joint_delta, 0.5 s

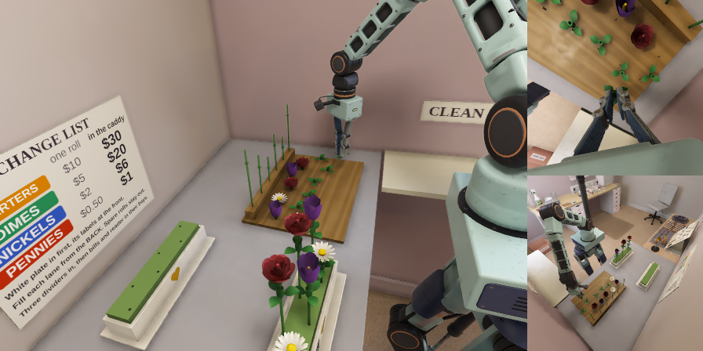R joints 68 47 23 95 -25 43 -82, 359 -415 98, 0 -1 -100, 75 -66 1, 10. Torso joints 413. Base. Camera 252 527 615, 32 -78 -54, -94 -33 -8

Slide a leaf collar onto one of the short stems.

R390438473474579573742491 B500500500
